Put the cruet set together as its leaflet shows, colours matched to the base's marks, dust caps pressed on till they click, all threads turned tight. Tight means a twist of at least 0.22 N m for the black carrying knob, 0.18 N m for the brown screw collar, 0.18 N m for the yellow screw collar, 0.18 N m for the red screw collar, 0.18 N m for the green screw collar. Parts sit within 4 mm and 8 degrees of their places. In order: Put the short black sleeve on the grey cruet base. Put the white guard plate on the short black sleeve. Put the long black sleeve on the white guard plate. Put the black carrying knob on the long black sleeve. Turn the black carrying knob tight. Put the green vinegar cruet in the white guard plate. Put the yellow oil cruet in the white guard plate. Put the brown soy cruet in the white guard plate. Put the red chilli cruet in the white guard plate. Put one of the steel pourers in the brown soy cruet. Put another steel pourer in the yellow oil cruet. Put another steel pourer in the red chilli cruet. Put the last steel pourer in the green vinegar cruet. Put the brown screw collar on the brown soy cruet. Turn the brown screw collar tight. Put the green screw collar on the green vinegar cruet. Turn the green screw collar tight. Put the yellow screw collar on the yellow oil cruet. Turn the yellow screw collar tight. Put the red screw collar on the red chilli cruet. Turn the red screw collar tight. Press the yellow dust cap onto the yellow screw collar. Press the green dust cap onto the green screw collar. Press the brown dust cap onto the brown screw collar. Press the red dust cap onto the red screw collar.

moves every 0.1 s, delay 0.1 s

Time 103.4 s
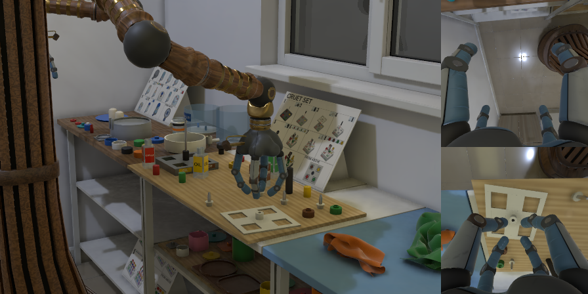C514 R529647699500600501527499596047t500467679i533500679m500533679r467500679e459537632 L308595920500600500595500468195t500610679i610500679m500390679r390500679e411532912

hold
hold
hold
hold
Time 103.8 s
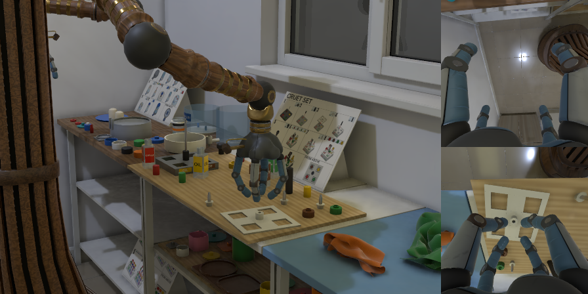C514 R529648698500600500527500596047t500467679i533500679m500533679r467500679e459537632 L308595920500600500595500468195t500610679i610500679m500390679r390500679e411532912

hold
R499499501
hold
R498499501
hold
R499500500
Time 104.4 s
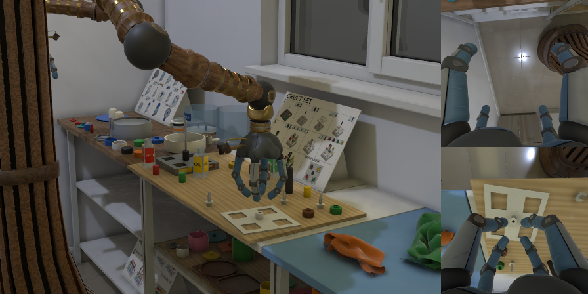C514 R529648699500600500527500596047t500467679i533500679m500533679r467500679e459537632 L308595920500600500595500468195t500610679i610500679m500390679r390500679e411532912

R499501500t500502500i498500500m500497500r502500500
R499506500t500501500m500497499
R500513499t500504498i494500497m500493497r507500497
R500524498t500503500i497500500m500498500r503500500e504510508
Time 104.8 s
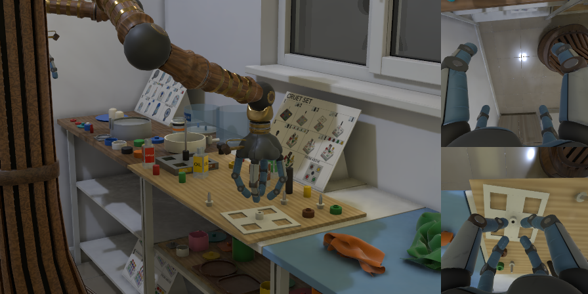C514 R529650699500600500527500596044t500468679i531500679m500531679r468500679e459538633 L308595920500600500595500468195t500610679i610500679m500390679r390500679e411532912

R500530498t500502500i497500499m500496499r503500499
R499526499t500504499i494500498m500493498r506500498
R499517499t500499501i502500501m500501501r498500501
R499508499t500502499i498500499m500498499r502500499
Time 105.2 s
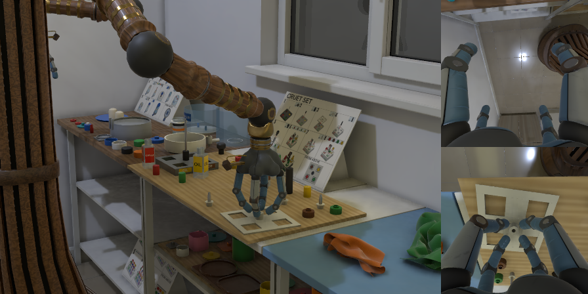C514 R530661698499600500527500596036t500471678i527500677m500526677r473500677e460543636 L309595920500600500595500468195t500610679i610500679m500390679r390500679e411532912

Rt500499501i503500502m500504502r497500502
R499500500t500501500i498500500m500498500r502500500
Rt500504499i494500498m500494498r507500498
Rt500500501i501500501m500502501r499500501
